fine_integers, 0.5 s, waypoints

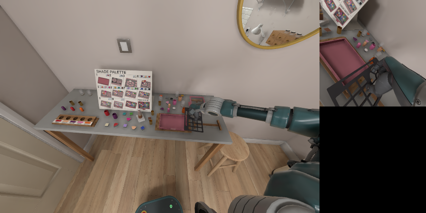R 507 -323 84, 0 1 -100, 100 4 0, 23, tips 15 20 124, 15 73 126, 7 44 65, -10 41 58, -22 41 53. Base. Camera 131 -23 631, 68 -15 -72, -22 -98 0
50729,-32293,8378,-21794,-22574,-81,2317,1505,2020,12443,1535,7263,12553,687,4411,6516,-992,4136,5805,-2153,4150,5252,0,0,0

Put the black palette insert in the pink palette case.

52183,-27529,8405,-13306,-28459,-146,783,1520,2853,12317,1631,6450,12385,687,4420,6517,-999,4151,5785,-2122,4151,5245,0,0,0
